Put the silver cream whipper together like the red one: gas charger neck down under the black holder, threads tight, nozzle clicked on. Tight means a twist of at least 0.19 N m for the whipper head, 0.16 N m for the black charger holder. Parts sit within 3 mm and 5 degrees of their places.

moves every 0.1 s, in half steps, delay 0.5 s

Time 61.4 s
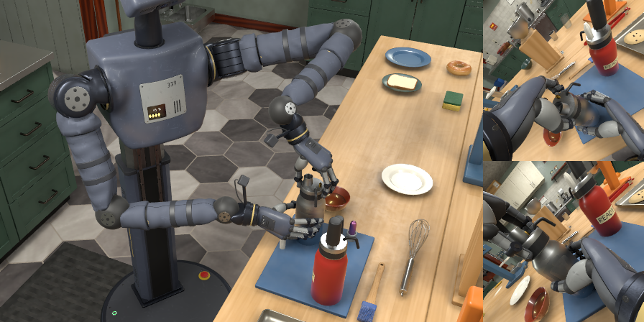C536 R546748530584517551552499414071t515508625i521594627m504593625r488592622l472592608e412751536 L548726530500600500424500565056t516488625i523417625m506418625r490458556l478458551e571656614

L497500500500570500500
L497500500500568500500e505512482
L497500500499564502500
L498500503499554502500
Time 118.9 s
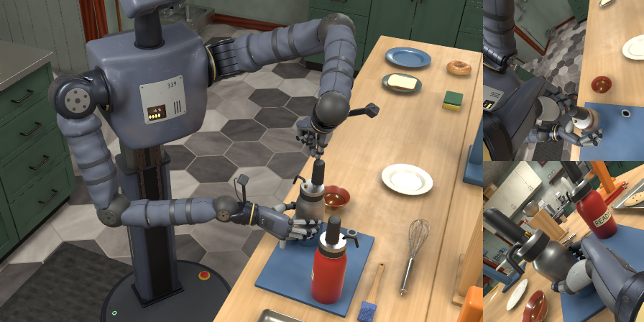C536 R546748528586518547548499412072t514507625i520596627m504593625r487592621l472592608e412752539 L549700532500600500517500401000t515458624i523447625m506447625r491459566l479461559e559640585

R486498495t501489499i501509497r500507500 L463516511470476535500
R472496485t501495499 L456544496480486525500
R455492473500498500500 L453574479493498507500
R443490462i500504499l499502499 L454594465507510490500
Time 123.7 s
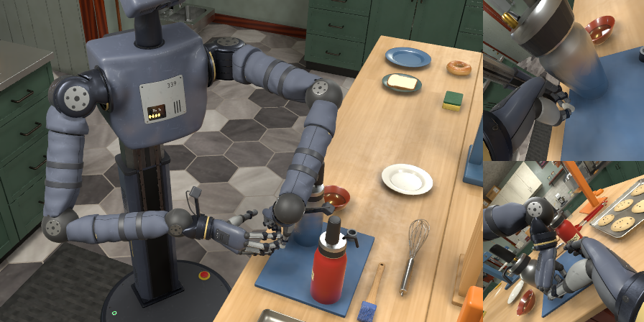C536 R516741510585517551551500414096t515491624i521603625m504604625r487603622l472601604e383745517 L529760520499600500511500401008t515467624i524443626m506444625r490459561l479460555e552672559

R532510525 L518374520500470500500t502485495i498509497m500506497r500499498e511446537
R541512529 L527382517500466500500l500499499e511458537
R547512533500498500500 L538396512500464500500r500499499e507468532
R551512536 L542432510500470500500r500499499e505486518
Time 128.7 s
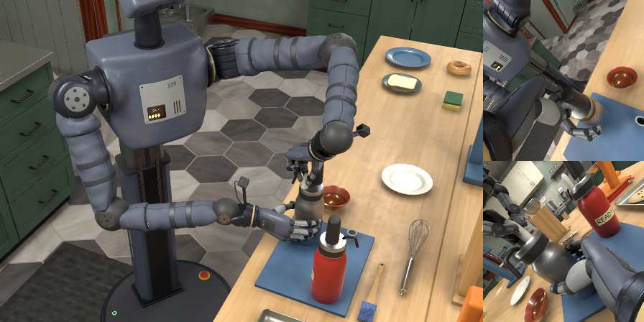C536 R546748528584517552552501415072t515503625i521590626m504590626r487589621l472588609e412751534 L542716527498600502551503414008t515466624i524443626m506445624r490457556l478458551e562651580

Rt502513500i499493500
L497500505
hold
hold
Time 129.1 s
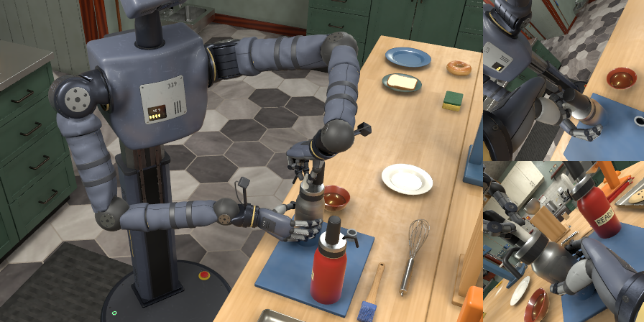C536 R546748528584517552552501415072t515503625i521590626m504590626r487589621l472588609e412751534 L542715527498600502551503414008t515467625i524443626m506445625r490457556l478458551e562651580

L496500502
R498502503500500500500 Lt501493498i499504499
Lt500497499i500502499m500501499
Lt500501500i500499500m500499500
Lt500502500i500498500m500498500
Rt500514500r500497500 Lt500503500i500497500m500497500
Lt500504500i500496500m500496500
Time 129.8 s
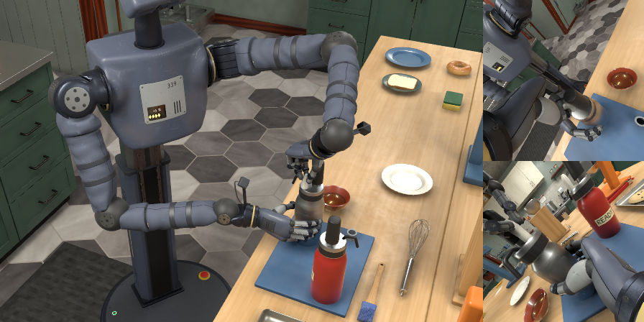C536 R546748528584517551552500415072t515503625i521590625m504590626r487589621l472588609e412751534 L542715527498600502551503414008t515467624i524444626m506445625r490457557l478458551e562651580

L498502503t500510500i499488500m500488501r500501502l501502502
Lt500507500m500488501r500500504l500501502
Lr500502506l501502506
Lr500501504l500500504
Ll500501502
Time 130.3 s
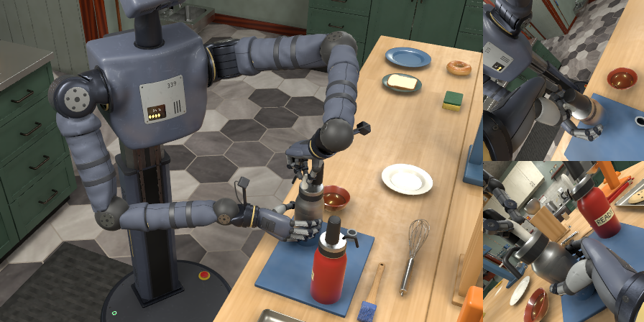C536 R546748528584517551552500415072t515503624i521590625m504590626r487589621l472588609e412751534 L542714527498600502551503414013t515469624i525441626m506442625r490457557l478458551e562650580

Lr500500502l500500502
Rt500512500i500495500m501497499 Li500500499
Rt500505500i500498500m500499500r500499500 L498498503r500500502
Rt500499500i500501500m500501500r500501500 L498496503r500500502l500500502
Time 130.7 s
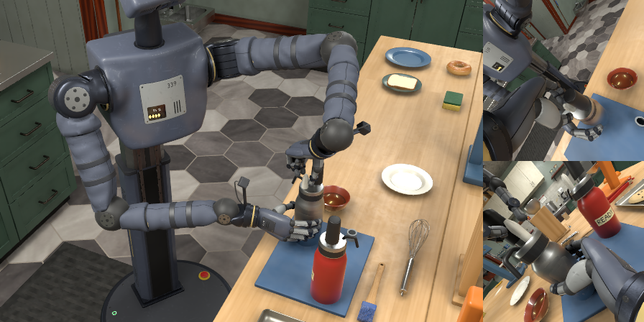C536 R546748528584517551552500415072t515503624i521590625m504590626r487589621l472588609e412751534 L542714527498600502551503414032t515477624i524430626m506431626r490458561l478460554e562650580

Rt500498500i500502500m500502500r500502500l500501500 L494488501
Rt500497500i500503500m500503500r500504500l500504499 L490480498r500501501l501500501
Rt500497500i500504500m500504500r500505500l500505499 L481466499494492501500
Rt500491500i500510500m500511500r500512500l500513495 L473452503489482505500t500502500i500497500m500497500
R490498500i500507501m500510500r500511500l500511495 L464450516481462513500t500506500i500494500m500493500e514488546
R483496496i500506500 L458458529471442521500l500501500e528496588
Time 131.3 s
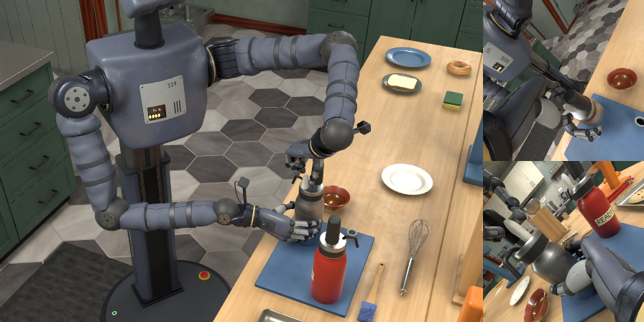C536 R546748528584517551552500415075t515501624i521591625m504591625r487589621l472588609e412751534 L542714527498600502551503414033t515477624i524430625m506430626r490459565l478460559e562650581

R469494488 L451464539466432525500e535514617
R456490479 L446464545466432527500e529530626
R445488471i500501500 L442464545471442524500e517534612
R437484465 L441466539476456517500e505528587
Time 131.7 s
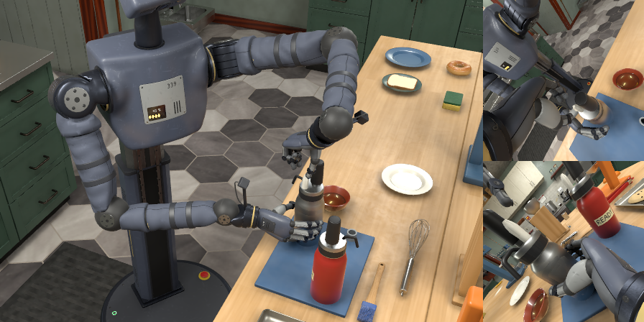C536 R546748528584517551552501415085t515496624i521597626m504596626r487596622l472595607e412750534 L539706527497600498557501418033t515477624i524429625m506429626r490460566l479460559e562648583

R433480460 L453478528484472508500
R433478460 L466492517493486503500
R440482463 L480500508497494500500
R452490471
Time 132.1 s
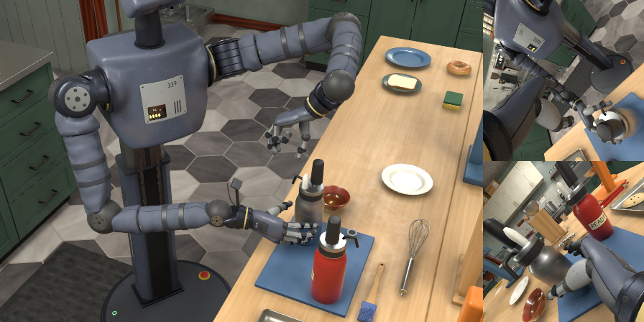C536 R540747525584518551552500415096t515491624i521602625m504603625r487603621l472601604e406750530 L528697533487595471588498453045t515483624i524424625m506423626r490460566l479461559e569649611

R467500484
R483510496
R495510504
hold
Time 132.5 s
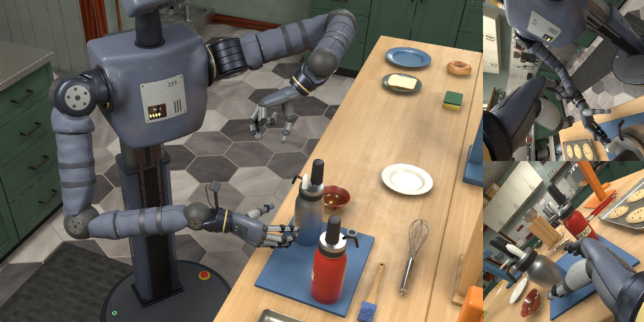C536 R526742516584518551552500415096t515491624i521602626m504603625r487603621l472601604e393748522 L519692539489589456597500475045t515483624i524424625m506423626r490460566l479461559e569654627

R498502503
hold
hold
hold
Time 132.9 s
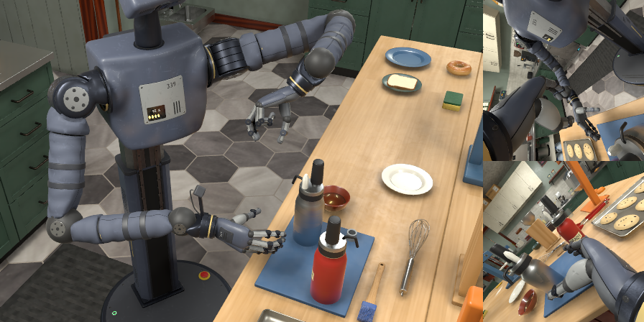C536 R518742511584517551552500415096t515491624i521602626m504603625r487603621l472601604e385745518 L518692539489589456597500476045t515483624i524424625m506423626r490460566l479461559e569655628

hold
hold
hold
R498500503
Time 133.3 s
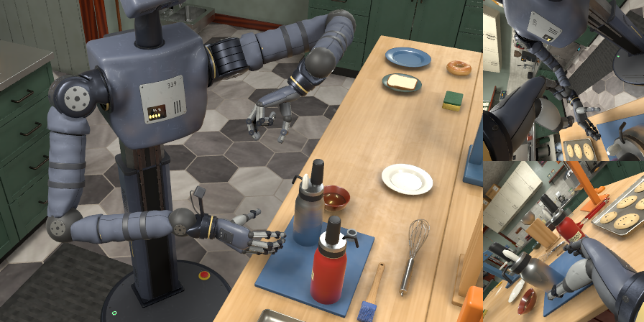C536 R519742511584517551552500415096t515491624i521602626m504603625r487603621l472601604e385745518 L518692539489589456597500476045t515483624i524424625m506423626r490460566l479461559e569655628

hold
hold
hold
hold
